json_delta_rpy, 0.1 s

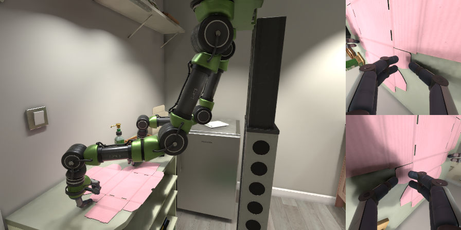R 525 33 28, 13 61 -78, -6 79 61, 21, tips 0 -20 145, 12 18 146, -12 18 146. L 535 351 29, 8 -62 -78, 12 78 -61, 21, tips 0 20 145, 12 -19 147, -12 -19 147. Base. Camera -12 924 540, 31 -92 -23, -95 -31 0

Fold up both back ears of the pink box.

{"right": {"position": {"x": -0.9, "y": 0.1, "z": 0.0}}, "left": {"position": {"x": -0.2, "y": 0.0, "z": -1.0}}}
